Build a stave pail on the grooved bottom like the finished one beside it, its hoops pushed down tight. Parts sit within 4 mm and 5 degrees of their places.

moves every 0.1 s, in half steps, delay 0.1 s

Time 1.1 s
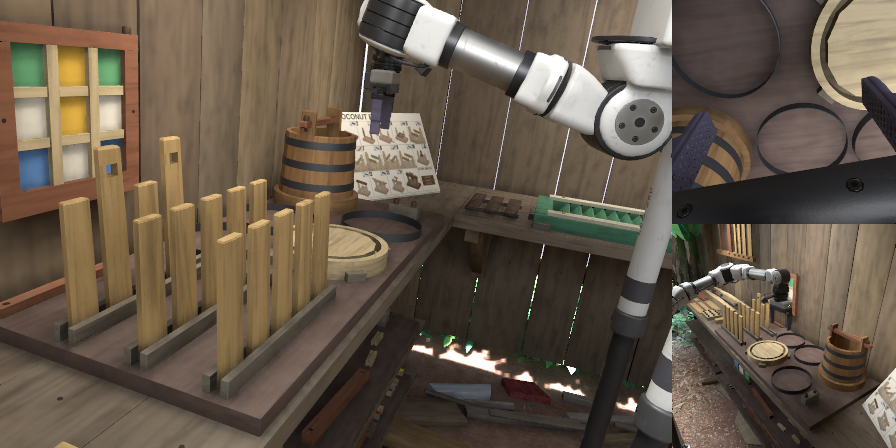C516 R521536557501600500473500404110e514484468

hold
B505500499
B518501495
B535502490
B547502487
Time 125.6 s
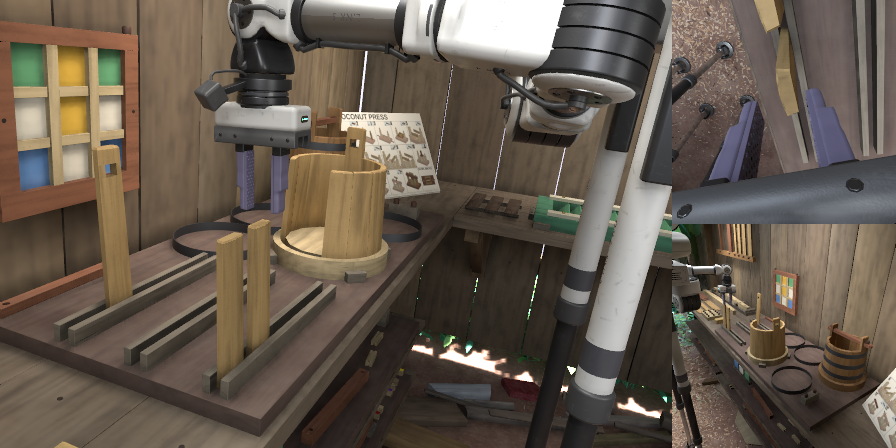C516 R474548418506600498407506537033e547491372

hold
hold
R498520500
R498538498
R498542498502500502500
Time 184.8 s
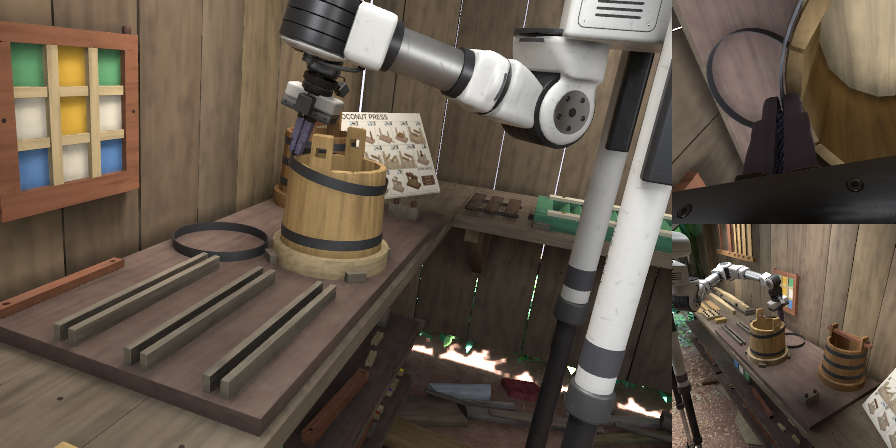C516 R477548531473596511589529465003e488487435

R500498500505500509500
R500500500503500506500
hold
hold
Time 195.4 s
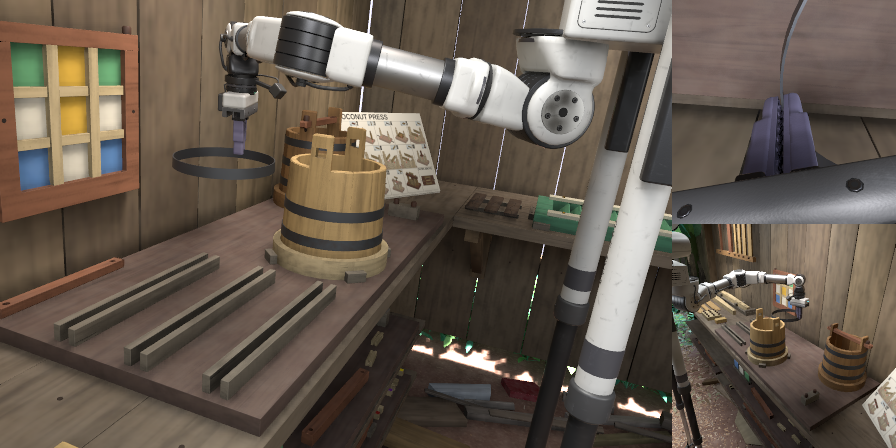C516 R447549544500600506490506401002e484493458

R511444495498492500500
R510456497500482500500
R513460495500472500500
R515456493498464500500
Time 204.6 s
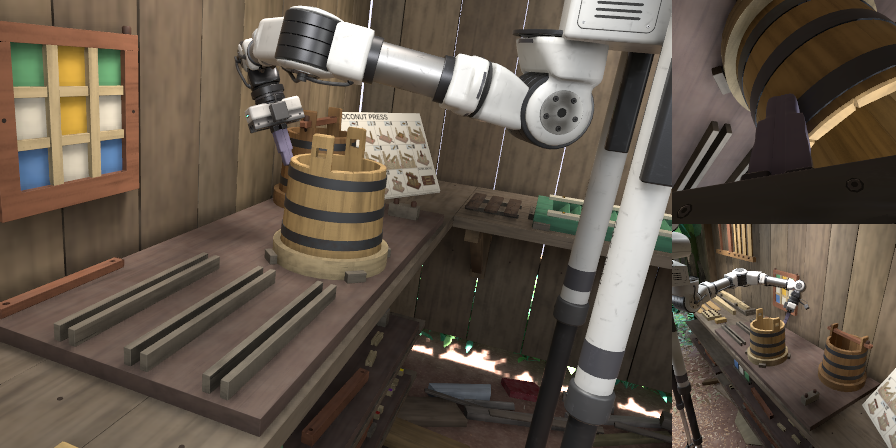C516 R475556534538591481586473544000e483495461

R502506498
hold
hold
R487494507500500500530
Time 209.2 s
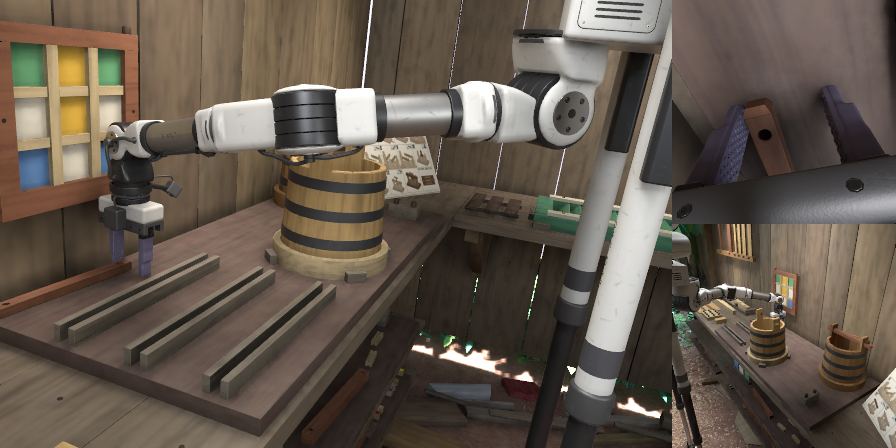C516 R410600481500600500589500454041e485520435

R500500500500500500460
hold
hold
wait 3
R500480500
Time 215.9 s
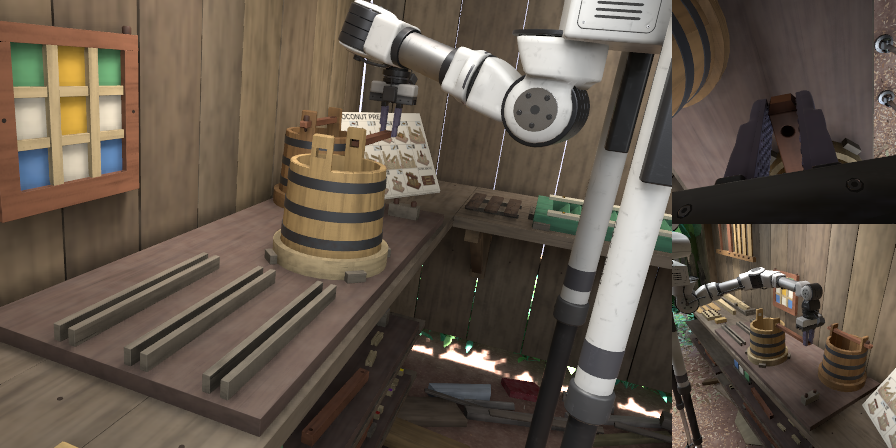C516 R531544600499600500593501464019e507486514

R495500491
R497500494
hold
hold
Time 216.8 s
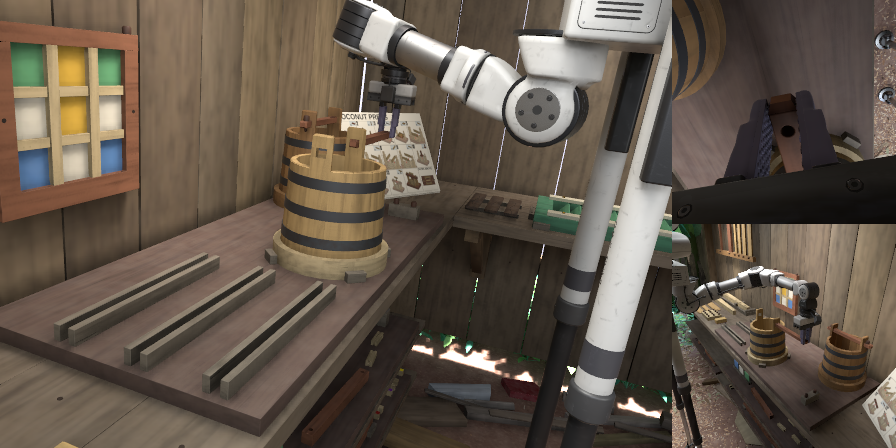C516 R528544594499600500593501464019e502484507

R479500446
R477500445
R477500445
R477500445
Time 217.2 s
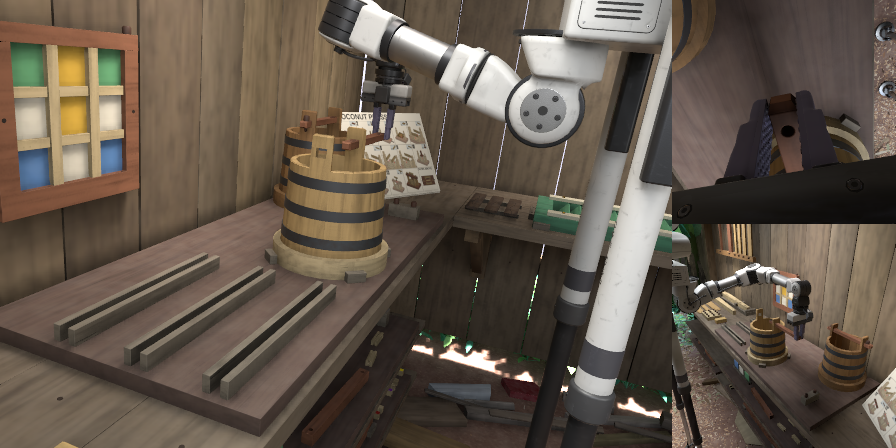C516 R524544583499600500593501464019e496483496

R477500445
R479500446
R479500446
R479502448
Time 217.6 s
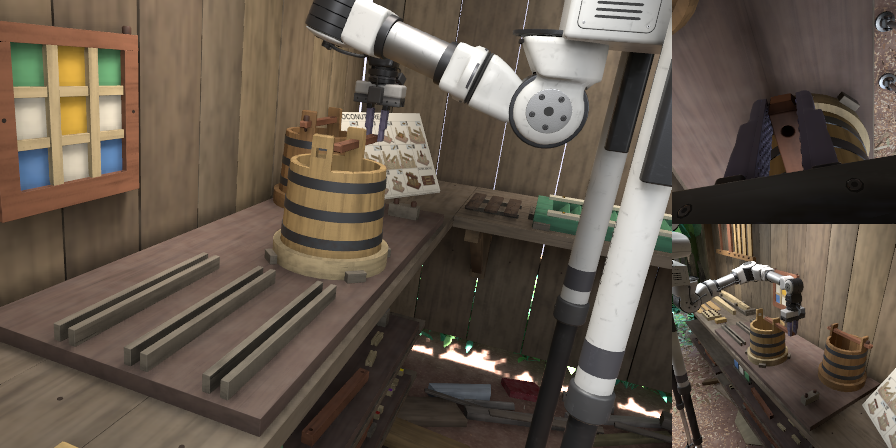C516 R520544571499600500593501464019e491482484

R481502454
R484500462
R490500479
hold
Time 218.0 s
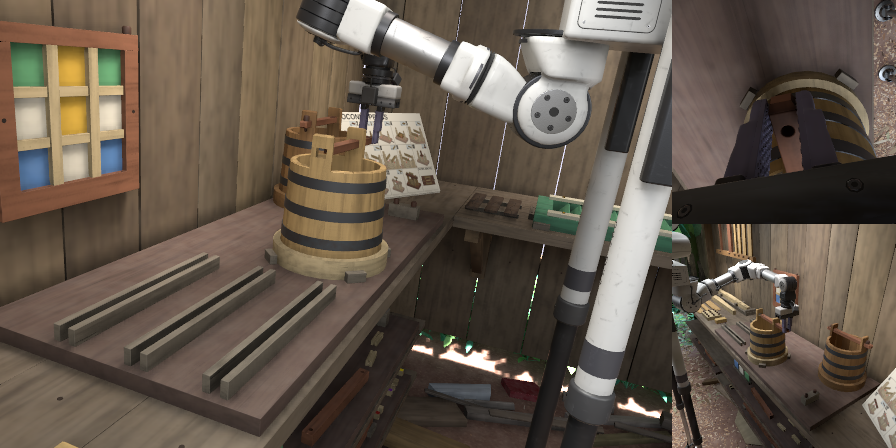C516 R516544562499600500593501464019e489481476

R500502500
hold
R500500500
R498500496
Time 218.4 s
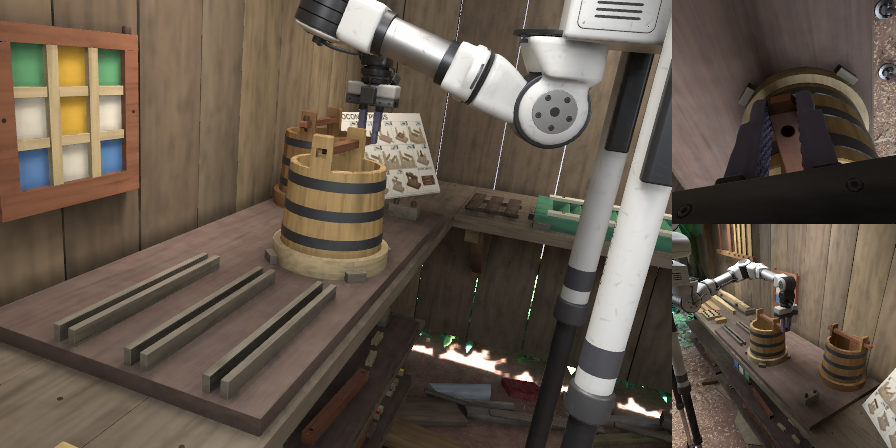C516 R516544562499600500593501464019e489481477

R497498492
R495498489
R495498489
R495500489
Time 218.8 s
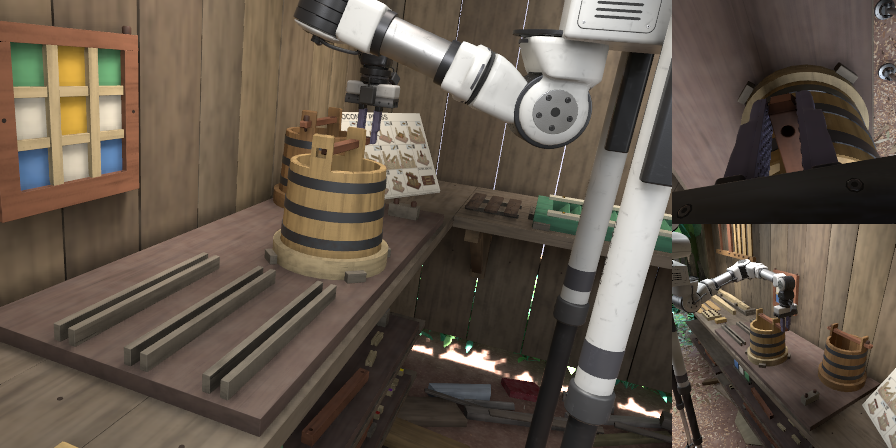C516 R515544560499600500593501464019e489481474

R495500489498500502500
R495500489
R495500489
R495500487
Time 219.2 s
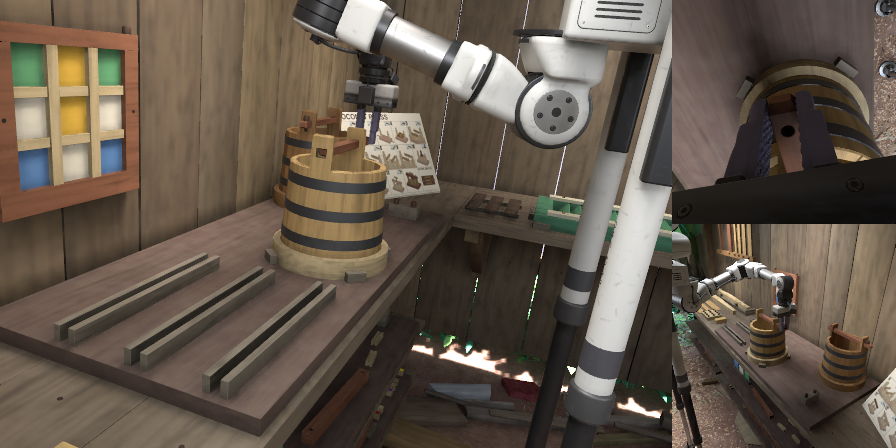C516 R514544558499600500593501464019e489481472

R495500487
R495500489
R495500489
R495500489
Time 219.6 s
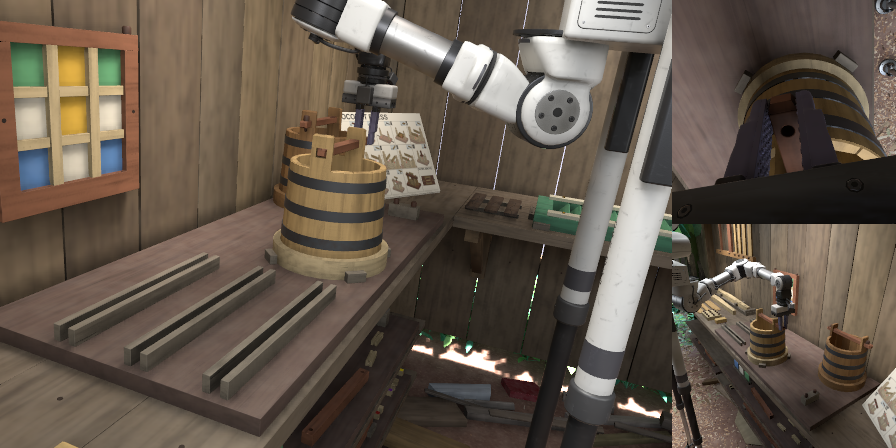C516 R513544556499600500593501464019e488480470

R495500489
R495500489
R495500489
R495500489
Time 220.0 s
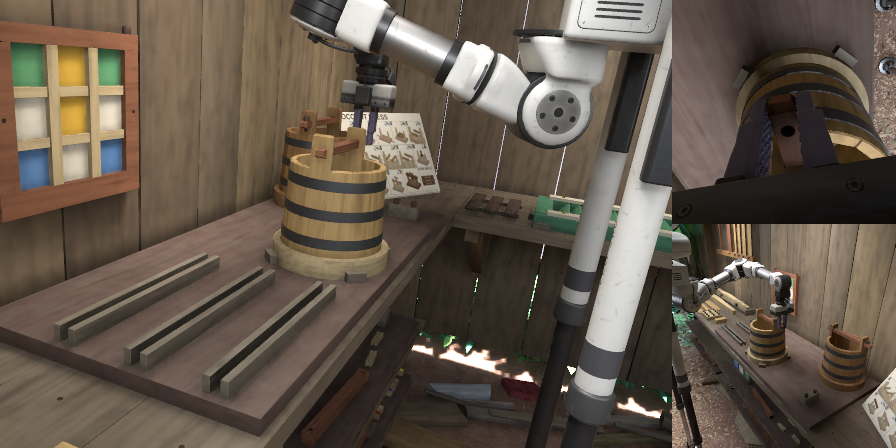C516 R512544554499600499593501464019e488480468

R495500489
R495500489
R495500489
R495500489
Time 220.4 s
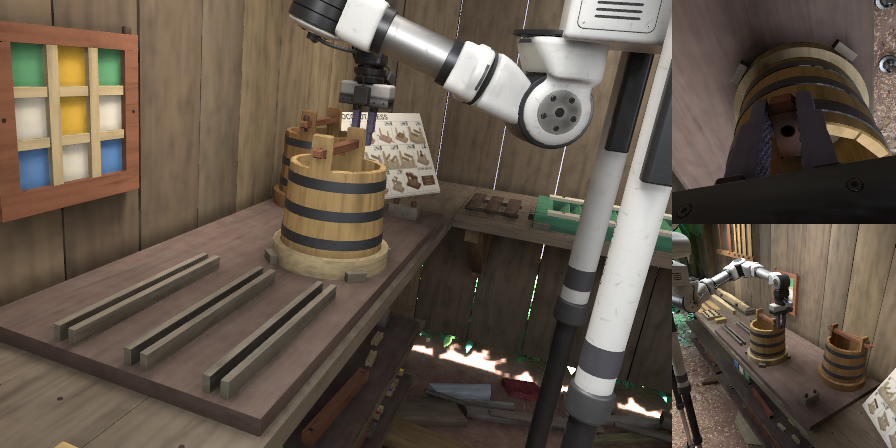C516 R511544552499600499593501464019e488480465

R495500489
hold
hold
hold
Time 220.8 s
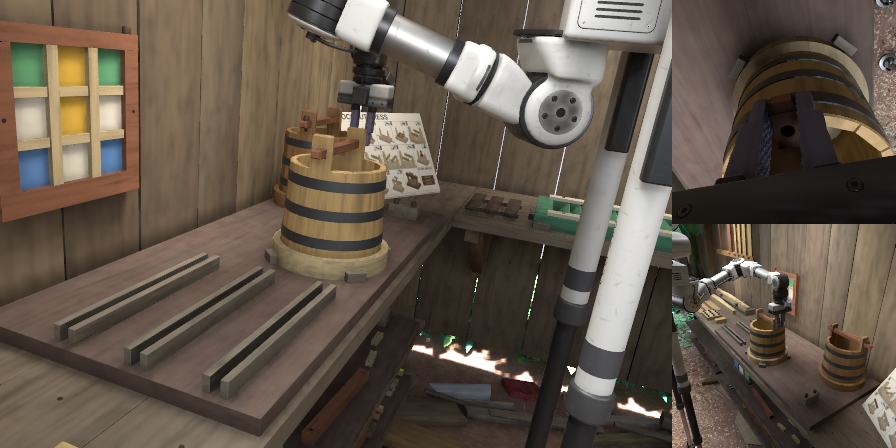C516 R511544550499600499593501464019e487480464

R500500498
R498500496
hold
hold
hold
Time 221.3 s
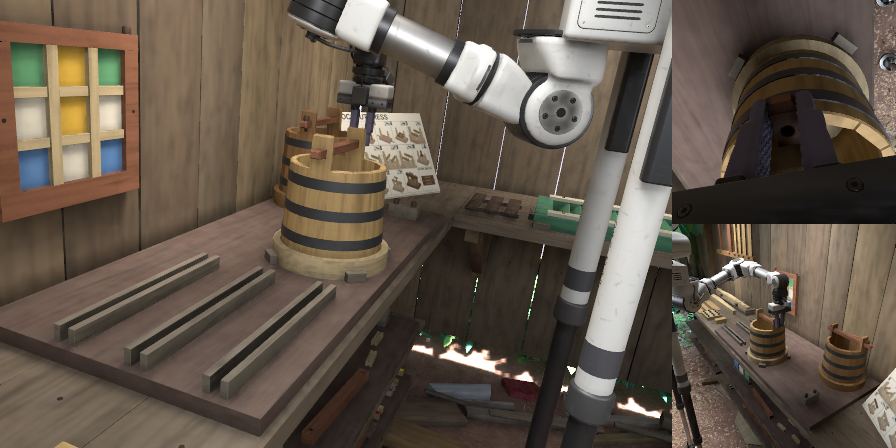C516 R511544549499600500593501464019e487480463

R500500500500500500515
hold
hold
hold
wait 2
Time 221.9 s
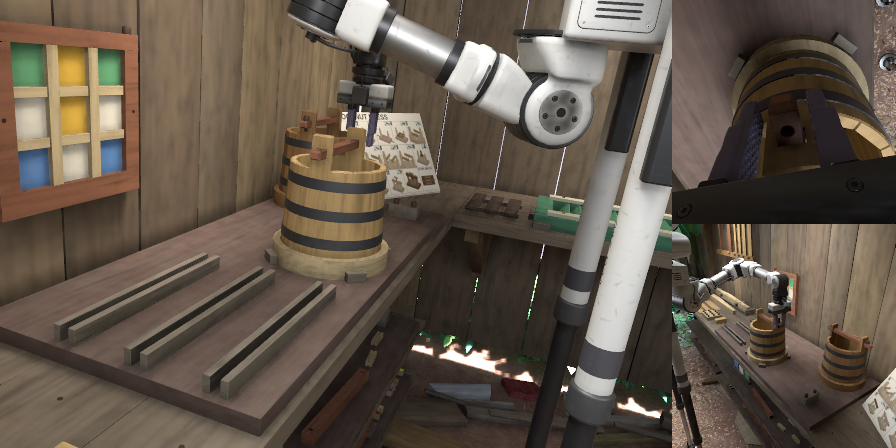C516 R511544549499600499593501464034e487480463

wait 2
R500498500
R502480502
R503462506500500500497
R510466521
R520486538
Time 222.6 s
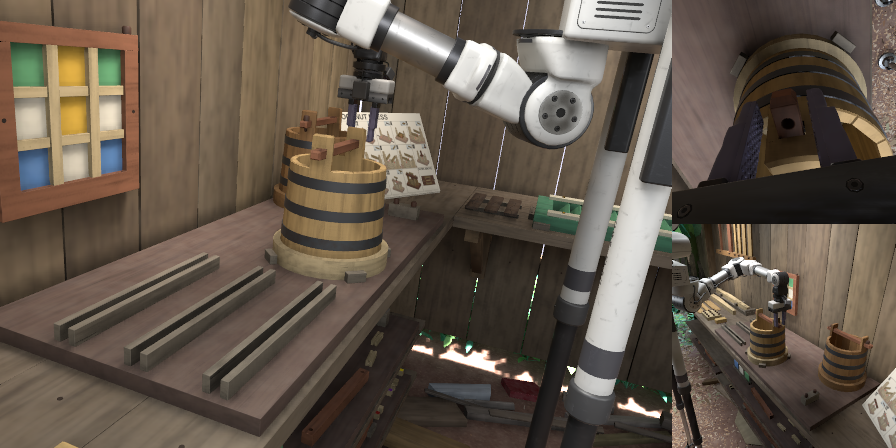C516 R511539550499600500593501464034e488478465

R530514561
R538534580
R545548593
R548552599
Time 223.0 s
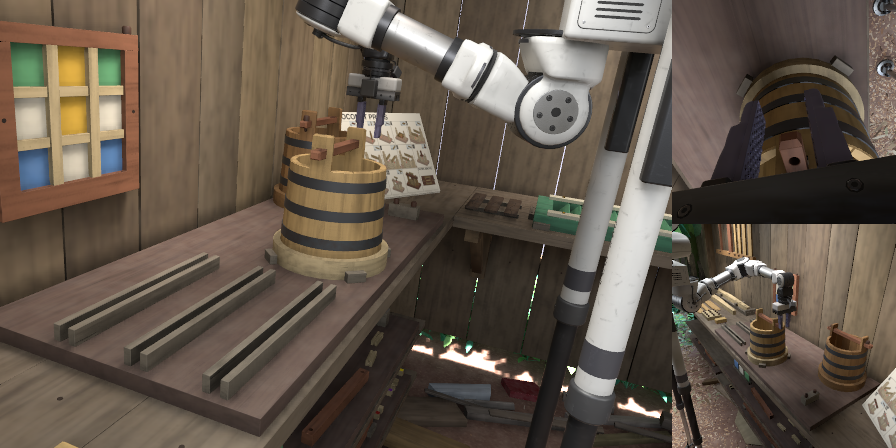C516 R518542564499600499593501464031e491480482

R548554601
R548554601502500498500
R548554601
R550556602
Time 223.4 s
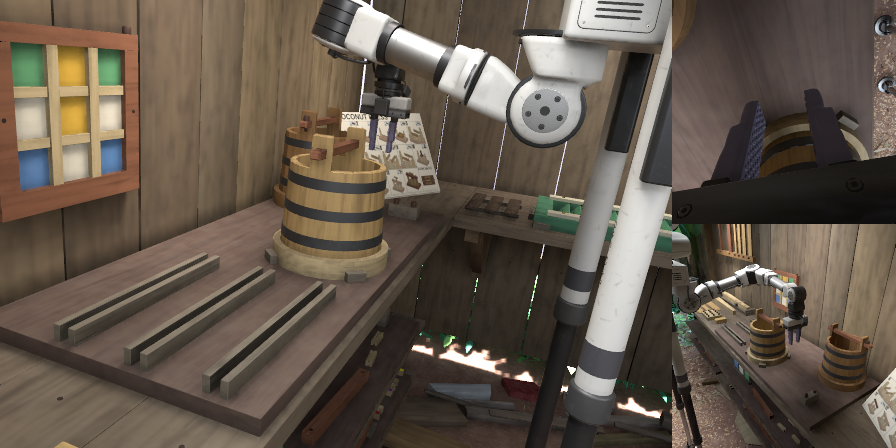C516 R526552583499600499593500464031e496486499

R550556602502502500500
R548554601
R548554601
R547556597
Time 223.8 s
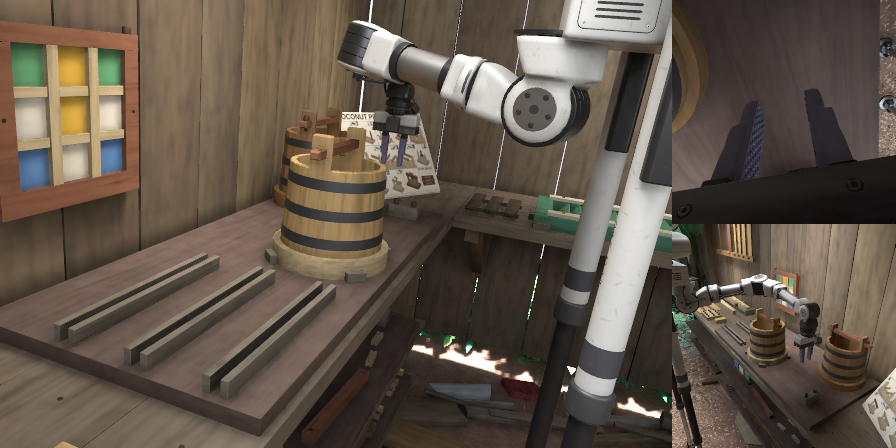C516 R538565606500600499593500463031e513498524

R540556582
R530556563
R516554538
R506546517
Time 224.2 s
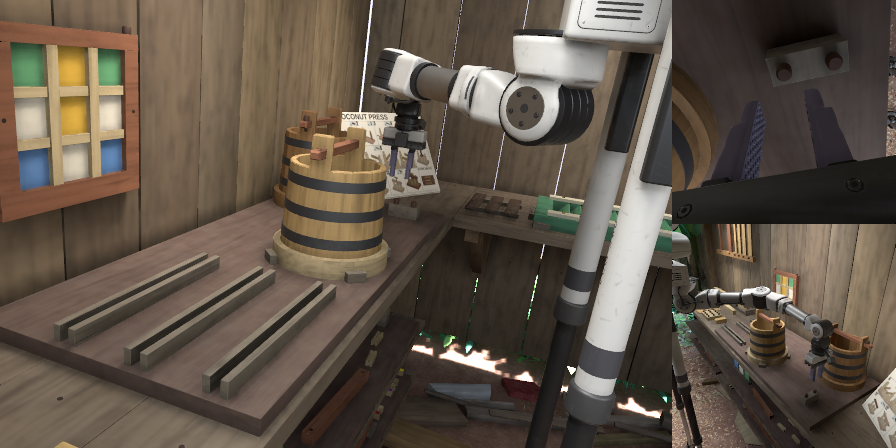C516 R546577622500600499593500463031e529507535

R500526504
R500508502
hold
hold
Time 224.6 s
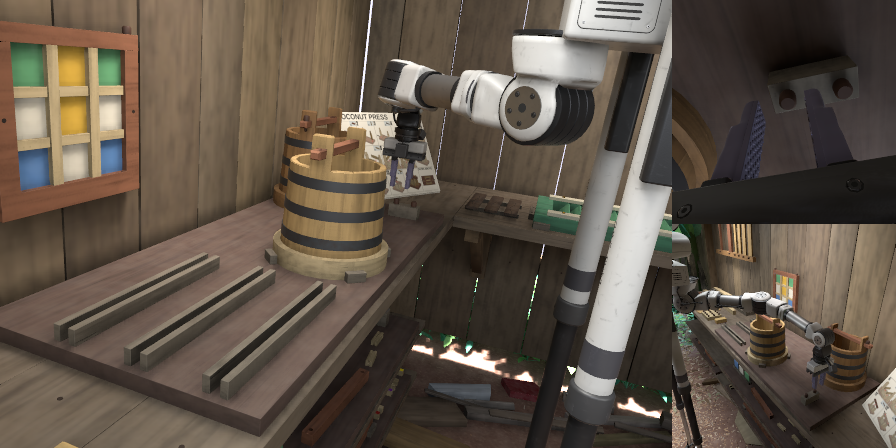C516 R546582623500600500593500463031e529509536

hold
Re504478500
R500500500e508466501
Re512464503
Re512466503
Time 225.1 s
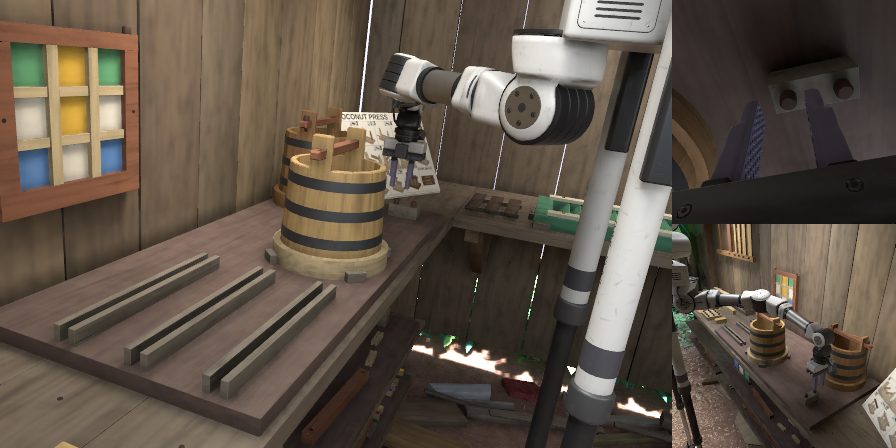C516 R546582623499600500593500463031e531504536

Re514470503
hold
hold
hold
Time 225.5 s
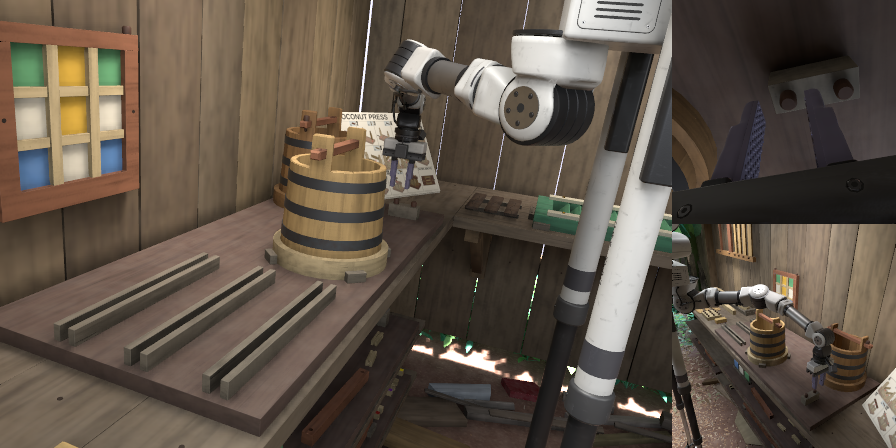C516 R546582623499600500593500463031e533500537

hold
R497514494
R497526490
R497536490
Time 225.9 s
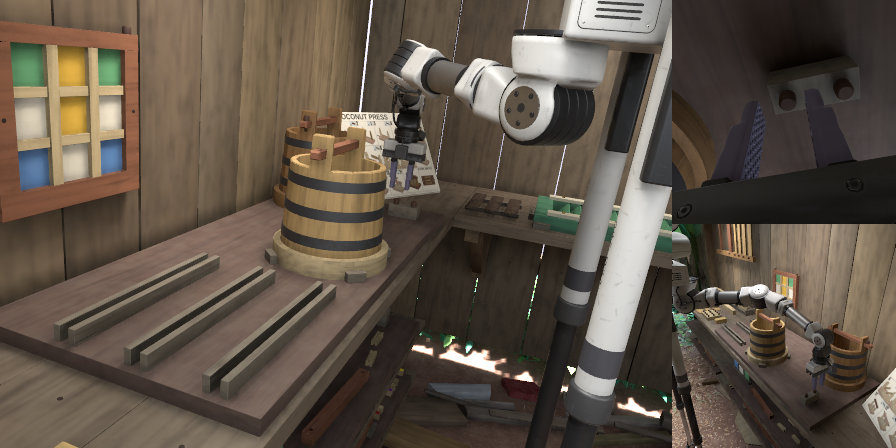C516 R546584622499600499593500463031e531501536

R498536496
R498532498
R500526498
R500514500
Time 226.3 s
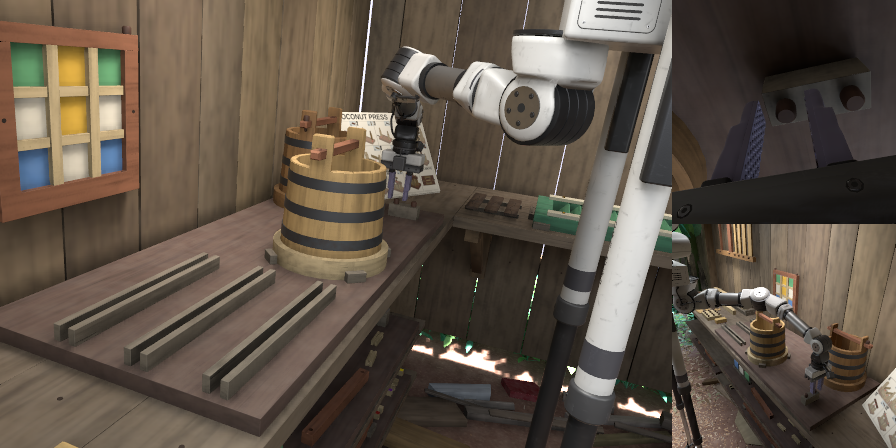C516 R545591621500600499593500463031e531505537

hold
hold
R500500500502502500469
hold
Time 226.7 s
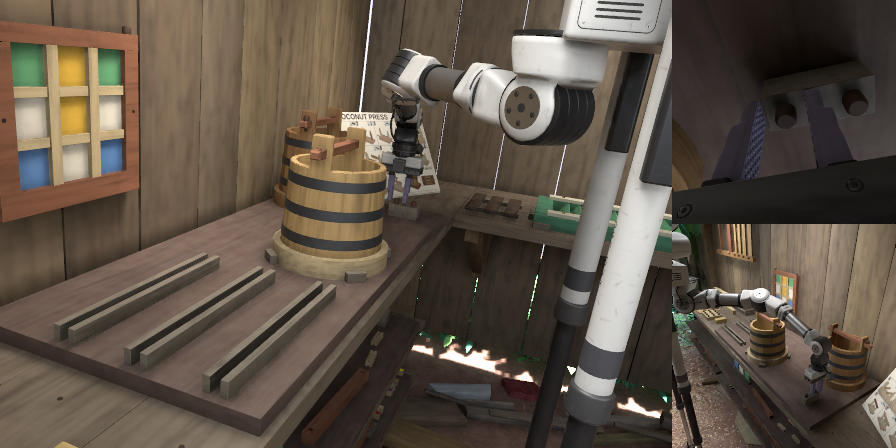C516 R545592621499600500593500463031e531505537

R500500500500500500500
hold
hold
hold
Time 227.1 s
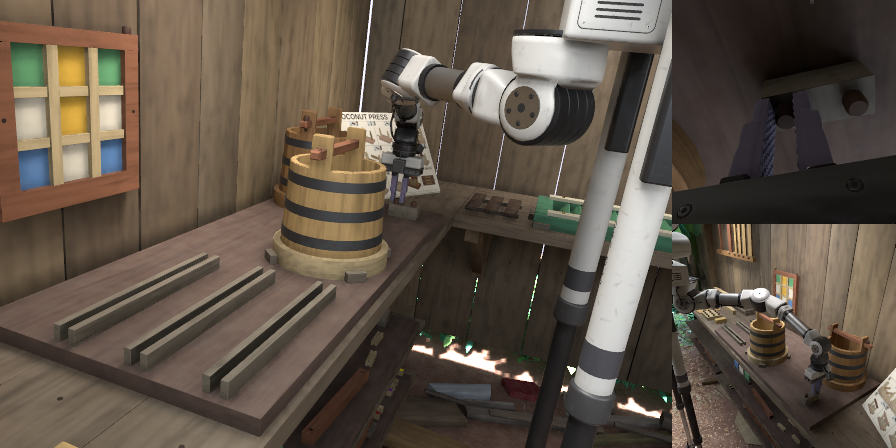C516 R545592621500600500593500463015e531505537

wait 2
R500476500
R498452498
R495430489
R490424477
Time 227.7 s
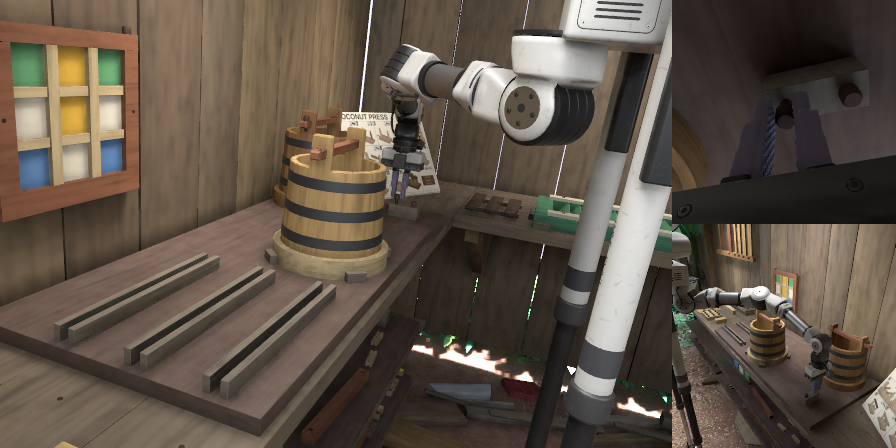C516 R545587621499600500593501462015e530502536

R477422453
R467426432
R458430417
R457432411e432440419
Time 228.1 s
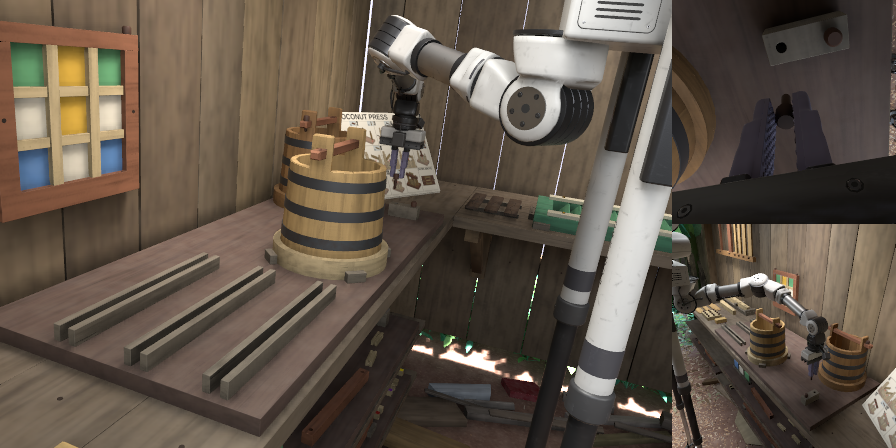C516 R540569610499600501593501462015e517484523

R455434409e426464412
R457432409e423492410
R457432409e425508406
R455432409e437504407
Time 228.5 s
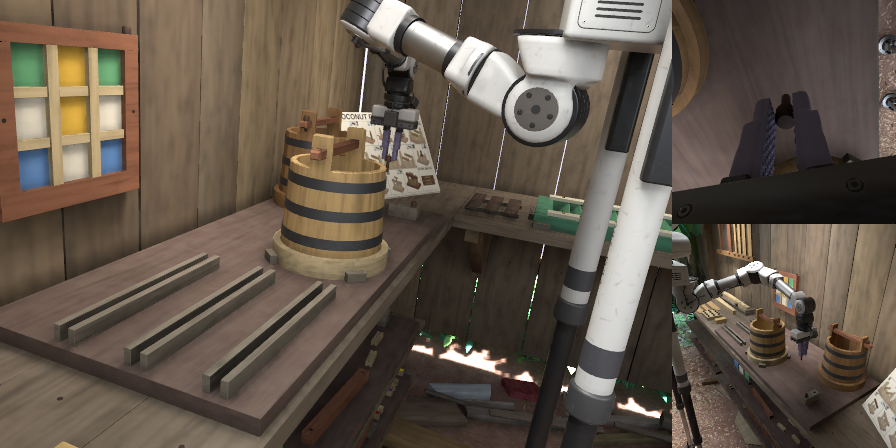C516 R531555591499600501593501462015e502480504

R455430409e447504408
R455430409e459492407
R455432409e463502410
R457430411e469502410
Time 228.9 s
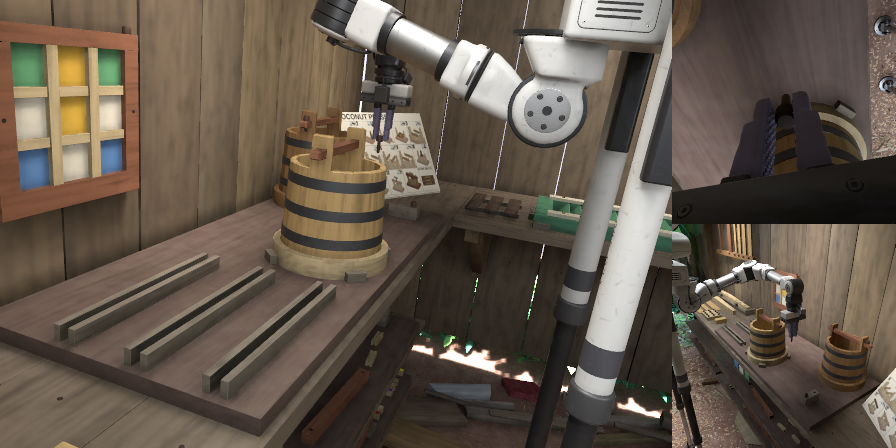C516 R522540572499600501593501463015e492479484

R456436413
R458442415
R465460428
R473482445
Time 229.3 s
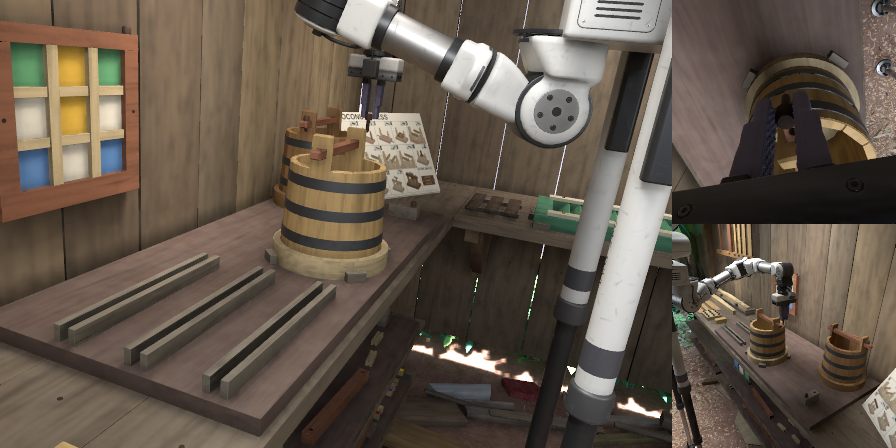C516 R513527555499600501593501463015e489477466

R483510468
R492526483498500500500
R497522494
hold
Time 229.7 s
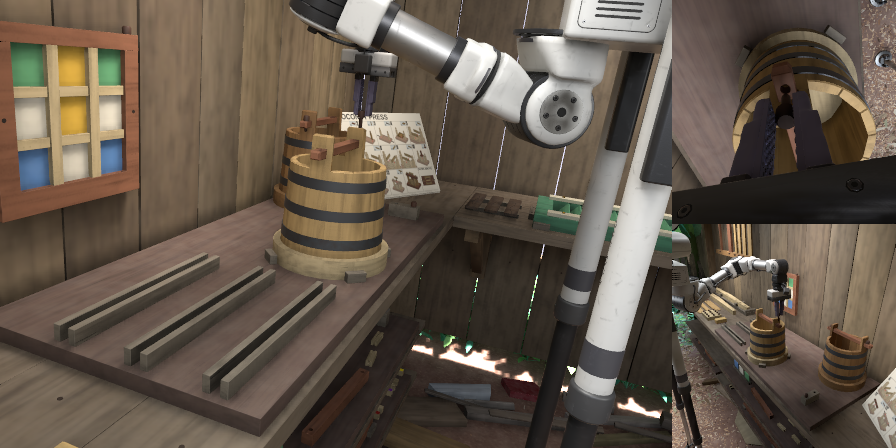C516 R510529548500600500593500462015e488479462

hold
hold
R500502500
R500506502
R500510502
